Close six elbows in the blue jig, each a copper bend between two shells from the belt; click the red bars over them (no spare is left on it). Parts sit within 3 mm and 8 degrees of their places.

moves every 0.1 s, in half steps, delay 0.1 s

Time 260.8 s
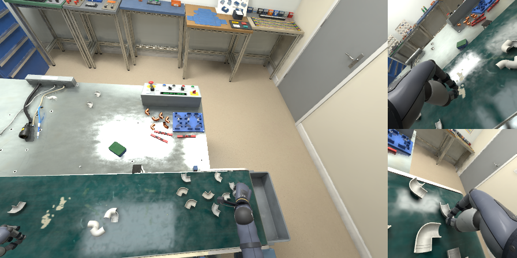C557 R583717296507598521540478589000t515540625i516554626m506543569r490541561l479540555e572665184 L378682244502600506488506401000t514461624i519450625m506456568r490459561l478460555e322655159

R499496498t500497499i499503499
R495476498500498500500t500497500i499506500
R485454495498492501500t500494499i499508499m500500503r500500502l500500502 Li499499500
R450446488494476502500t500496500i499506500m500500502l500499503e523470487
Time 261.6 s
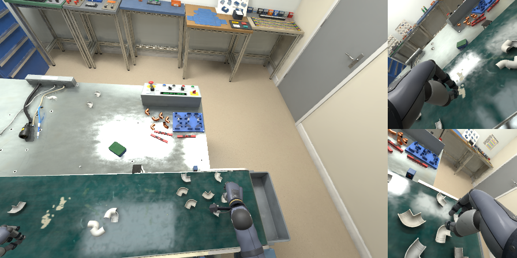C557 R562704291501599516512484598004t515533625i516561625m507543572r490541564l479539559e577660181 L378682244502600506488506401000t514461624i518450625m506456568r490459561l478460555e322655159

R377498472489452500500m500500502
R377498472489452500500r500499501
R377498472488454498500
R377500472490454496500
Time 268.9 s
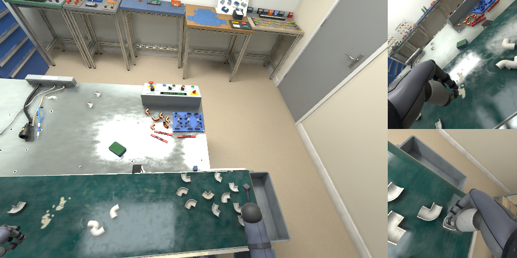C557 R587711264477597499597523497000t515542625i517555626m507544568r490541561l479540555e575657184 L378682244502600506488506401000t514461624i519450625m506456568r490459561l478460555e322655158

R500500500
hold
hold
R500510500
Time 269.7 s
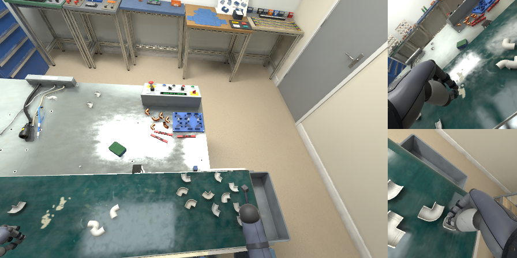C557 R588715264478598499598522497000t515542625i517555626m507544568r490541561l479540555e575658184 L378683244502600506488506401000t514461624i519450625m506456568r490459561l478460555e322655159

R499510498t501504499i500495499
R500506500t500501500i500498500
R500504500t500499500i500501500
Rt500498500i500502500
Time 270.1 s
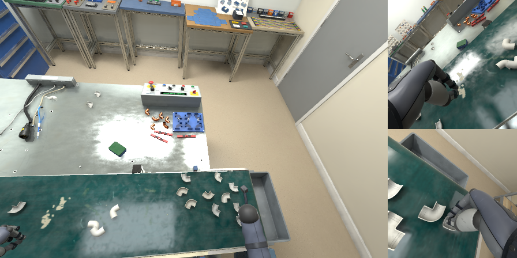C557 R587717264478598499597522497000t515541625i516555626m507544568r490541561l479540555e575658184 L378682244502600506488506401000t514461624i519450625m506456568r490459561l478460555e322655159

R500500500t500497500i500504500
R500490500t500496500i500505500
R500478500t500494499i499508499m500500502r500500502l500500502
R500466500i499504499
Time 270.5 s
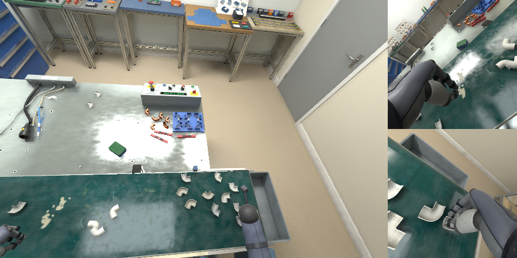C557 R587716264478598499598522497000t515537625i516559626m507544568r490541561l479540555e575658184 L378682245502600506488506401000t514461624i519450625m506456568r490459561l478460555e322655159

R500458500i499501500m500500502r500499503
R500460500m500500502r500500502l500500502
R500468500m500500502r500500502
R500482500m500500502r500500502 Li499499500
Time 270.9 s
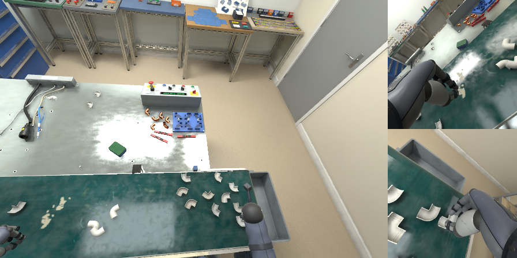C557 R587708264478598499598522497004t515533624i515561626m507543571r490540564l479540558e576655184 L378682244502600506488506401000t514461624i519450625m506456568r490459561l478460555e322655159

R500494500m499500502l500499501
Rm499500502 Li500499500
hold
Rm500500501 L498498501i500498500
L488496507498500501500t500500499i499495501m500500501r500500501
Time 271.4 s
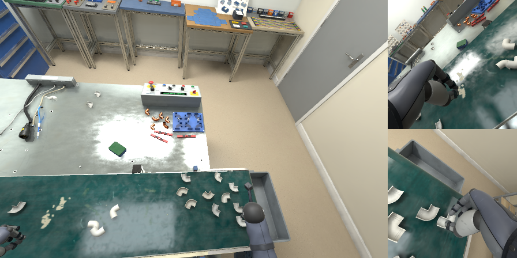C557 R587706264478598499598522497004t515533624i515561626m506543574r491540566l478539559e576655184 L378682244502600506488506401000t514461624i518450625m506456568r490459561l478460555e322655159

L474494515496500501500t500506500i498489502m500500504r500500502l500500502
L452488530494498502500t500510500i498485501m500500505r500499503l501501503
L428484546490496502500m500500504r500500502
L409486558486496503500t500504500i499493499r500500502l500500502
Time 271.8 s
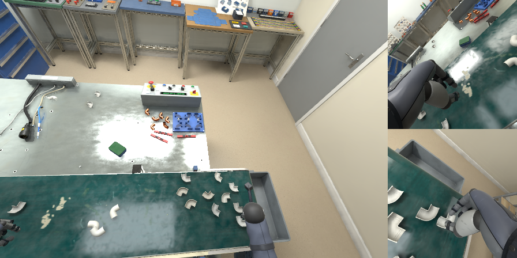C557 R588706264478598499598522497004t515533624i515561626m506543574r491540566l478539559e576655184 L370680249500600502489502401005t514469623i517440627m506456573r490459563l479461558e322654160

L399494565486498503500t501500500i500498499e514494540
L399516565486498503500t501498501i499500500r500501501l500500501e517498543
L404540560486496503500r500501501e522506545
L418570553486496503500r500501501
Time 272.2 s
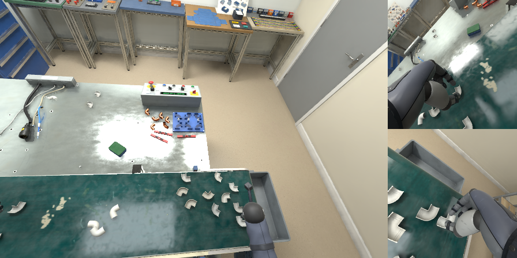C557 R588706264478598499598522497004t515533624i515561626m506543574r491540566l478539559e576654184 L348682263499600491491491401008t515470624i516436626m506456574r490459565l479461559e325654168

L434592544487496505500t500499500
L449596534487496505500t500499500
L461584526491496504500
L473562518495498504500
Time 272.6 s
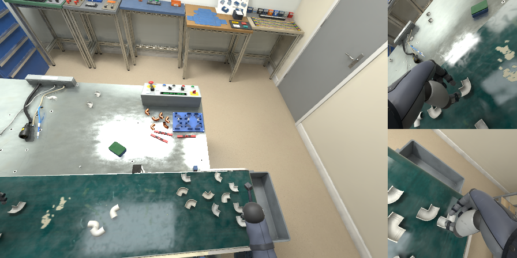C557 R587706264478598499598522497004t515533624i515561626m506543574r491540566l478539559e576654184 L334700271498598480494480402007t515468624i515436626m507456574r490460566l479461559e331658178

L484538509497498503500
L493516503
Lt500499500
L500500500
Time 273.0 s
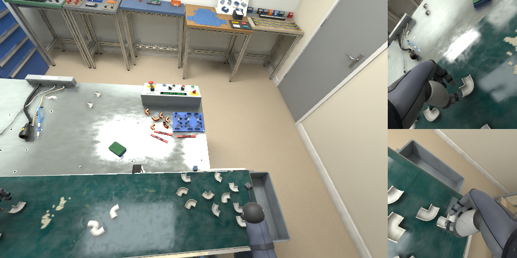C557 R587706264478598499598522497004t515533624i515561626m506543574r491540566l478539559e576654184 L330707273497597478495478403007t515468624i515436626m507456574r490460566l479461559e335660182

hold
hold
L498506501
L498512501
L501528502
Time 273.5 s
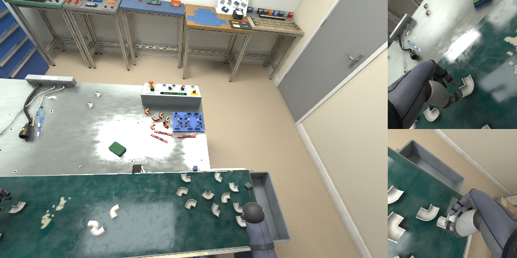C557 R588706264478598499598522497004t515533624i515561626m506543574r491540566l478539559e576654184 L330708273497597478496478403006t515467624i515436626m507456574r490460566l479461559e335660182

L500540500
L500536500
L500524500
L500514500
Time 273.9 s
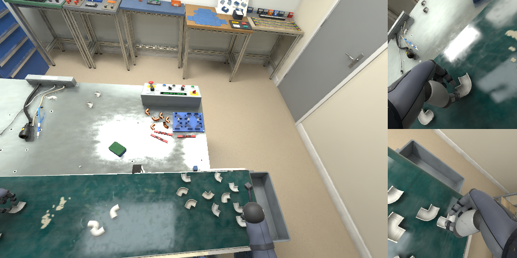C557 R587706264478598499598522497004t515533624i515561626m506543574r491540566l478539559e576654184 L330715274497597478496478403006t515467624i515436626m507456574r490460566l479461559e336662182

L499510498t500497500i500505500
L500506500t500496500
L499506498t500496500i501506500
Lt500496500i501506500
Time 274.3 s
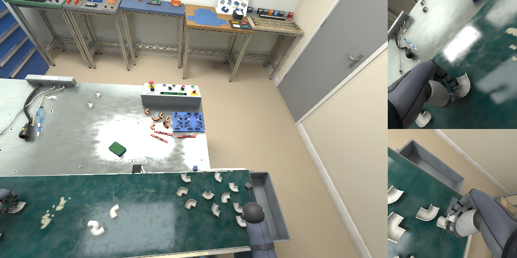C557 R588706264478598499598522497004t515533624i515561626m506543574r491540566l478539559e576654184 L330717274497598478495478403002t515465624i515440626m507456574r490460566l479461559e337663182

L499504498t500496500i501506499
Lt500496500i501505499
L501498497t500496500i501503499
L506476498t500497499i500504499
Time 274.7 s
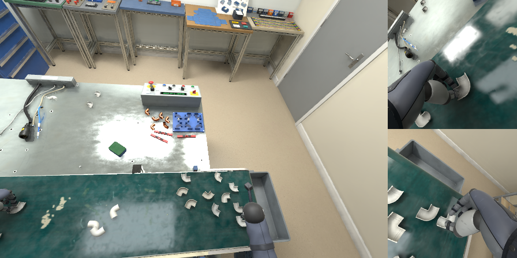C557 R588706264478598499598522497004t515533624i515561626m506543574r491540566l478539559e576654184 L330717274497598478496478403000t515461625i516446626m507456574r490460566l479461559e337663182

L516454496500504500500t500497498i500506498m500500497r500499498l500499498
L554450489500514500500t500496498i501507498r500500497l501500497
L595458479500522500500m500500497r500500497l501500497e487494488
L616474473498526501500t501495499m500500497r500500497l500499498
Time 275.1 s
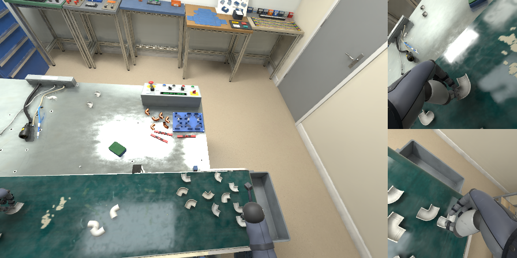C557 R587706264478598499598522497004t515533624i515561626m506543574r491540566l478539559e576654184 L336710272496598478491478403000t515461624i516448626m507456572r490459564l479461558e335662181

L622490470497526499500
L624498471499526498500
L624500471499526498500
L626500471499526498500
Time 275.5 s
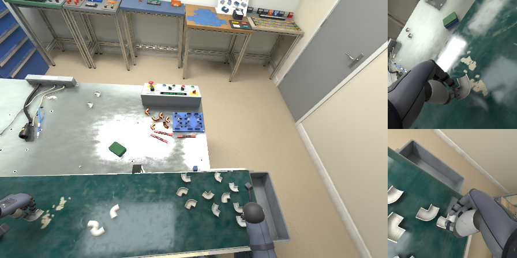C557 R588706264478598499598522497004t515533624i515561626m506543574r491540566l478539559e576654184 L362706266491597479472478407000t515461624i517448626m507456569r490460561l478460556e335664179

L626500471499526498500
L626500471500526500500
L624500470500526500500
L624500470499528498500e543512537
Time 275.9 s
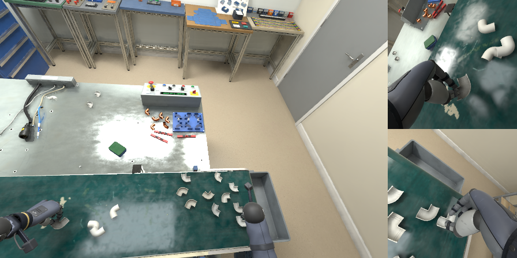C557 R588706264478598499598522497004t515533624i515561626m506543574r491540566l478539559e576654184 L390707260487597482454478414000t515461625i517448626m507456569r490460561l478460556e341668184

L624500471497526499500
L624500471500526500500
L624500471500526500500
L622502470499526498500
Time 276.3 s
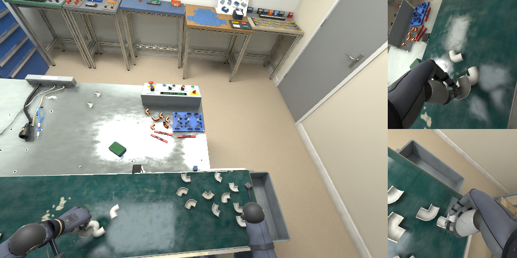C557 R587706264478598499598522497004t515533624i515561626m506543574r491540566l478539559e576654184 L418707254484597484437477425000t515461625i517448626m507456569r490460561l478460556e352672192

L620506471499526498500
L608514474500524500500
L590520477500520500500
L562520483499514498500
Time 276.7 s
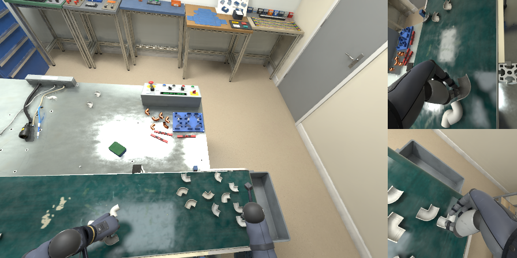C557 R588706264478598499598522497004t515533624i515561626m506543574r491540566l478539559e576654184 L444708248481597487424477439000t515461625i517448626m507456569r490460561l478460556e368675200

L535514490501508497500
L516508496
hold
L498500501500500500500
